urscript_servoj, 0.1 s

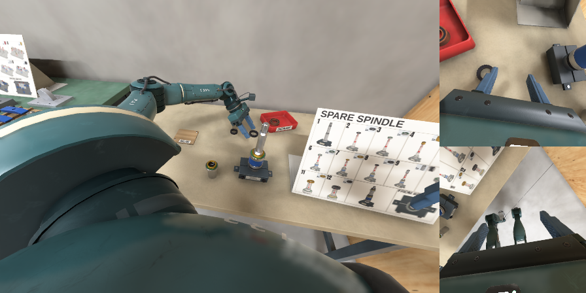R joints 110 44 -89 113 -71 98 -109, 387 -155 275, 0 0 -100, 0 -100 0, 110. L joints 72 60 -85 69 -55 63 -77, 546 336 68, 20 -61 -77, -95 -31 0, 62. Torso joints 336. Base. Head 46 46. Camera 85 58 505, 48 50 -72, 72 -69 0
servoj([1.9210, 0.7635, -1.5447, 1.9762, -1.2311, 1.7117, -1.9001]) # right
rq_move(0) # right
servoj([1.2490, 1.0486, -1.4758, 1.2028, -0.9630, 1.0957, -1.3478]) # left
rq_move(112) # left
set_torso([0.336])
set_base([0.000, 0.000, 0.0000])
set_head([0.8039, 0.8031])

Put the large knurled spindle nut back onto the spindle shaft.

servoj([1.2815, 0.9175, -1.4909, 0.9865, -1.0241, 1.1093, -1.3038]) # left
set_base([0.000, 0.000, 0.0002])
